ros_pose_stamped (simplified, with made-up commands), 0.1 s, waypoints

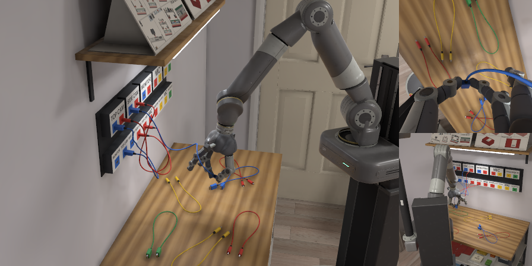R 548 -138 982, 14 -5 -99, 46 -88 11, 13, tips 0 -18 175, 30 95 177, 0 17 178, -30 95 176. Base. Camera 1164 1232 1852, -34 -84 -42, -93 37 1
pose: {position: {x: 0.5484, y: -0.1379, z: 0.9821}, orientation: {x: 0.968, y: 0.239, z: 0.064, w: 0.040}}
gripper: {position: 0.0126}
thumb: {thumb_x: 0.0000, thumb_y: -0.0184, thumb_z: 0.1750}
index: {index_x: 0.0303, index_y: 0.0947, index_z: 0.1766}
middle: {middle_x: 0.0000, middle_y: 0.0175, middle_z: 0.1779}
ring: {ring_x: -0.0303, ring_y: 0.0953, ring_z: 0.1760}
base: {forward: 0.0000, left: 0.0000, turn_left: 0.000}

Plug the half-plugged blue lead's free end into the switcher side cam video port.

pose: {position: {x: 0.5550, y: -0.1316, z: 1.0331}, orientation: {x: 0.886, y: 0.446, z: 0.081, w: 0.096}}
gripper: {position: 0.0000}
thumb: {thumb_x: 0.0000, thumb_y: 0.0121, thumb_z: 0.1593}
index: {index_x: 0.0303, index_y: 0.0953, index_z: 0.1763}
middle: {middle_x: 0.0000, middle_y: -0.0296, middle_z: 0.1489}
ring: {ring_x: -0.0303, ring_y: 0.0950, ring_z: 0.1761}
base: {forward: 0.0000, left: 0.0000, turn_left: -0.001}
